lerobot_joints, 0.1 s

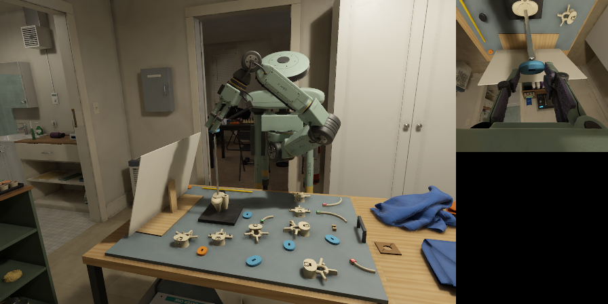R joints -37 112 47 91 56 97 -163, 631 -200 1226, 9 -53 -84, 99 0 10, 46. Torso joints 618. Base. Camera 1514 111 1355, -93 -28 -24, -28 96 -4
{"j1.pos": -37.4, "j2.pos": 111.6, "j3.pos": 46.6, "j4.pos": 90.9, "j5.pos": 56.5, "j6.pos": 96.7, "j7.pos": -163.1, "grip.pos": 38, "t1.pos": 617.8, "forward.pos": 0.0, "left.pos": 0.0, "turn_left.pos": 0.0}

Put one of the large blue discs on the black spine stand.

{"j1.pos": -37.8, "j2.pos": 111.0, "j3.pos": 46.8, "j4.pos": 91.7, "j5.pos": 56.8, "j6.pos": 96.1, "j7.pos": -163.0, "grip.pos": 30, "t1.pos": 617.8, "forward.pos": 0.0, "left.pos": 0.0, "turn_left.pos": 0.0}
